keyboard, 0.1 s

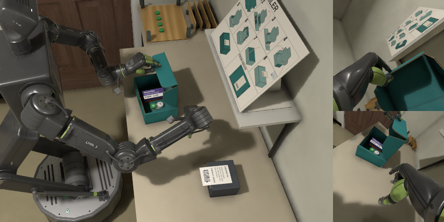R 112 1059 725, 0 100 0, -10 0 99, 58, tips 15 -3 124, 15 96 125, 7 44 74, -10 40 66, -21 39 60. L -19 970 969, 88 40 25, -38 92 -12, 0, tips 15 -36 124, 16 -57 127, 6 -45 63, -10 -43 56, -22 -42 51. Base. Camera 1184, 2 80 60, 100 -2 0

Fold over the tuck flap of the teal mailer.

R> x1 L> f4 z25 thumb 0 15 0 index 0 -15 -2 middle 0 -1 1 ring 0 2 1 little 0 3 3
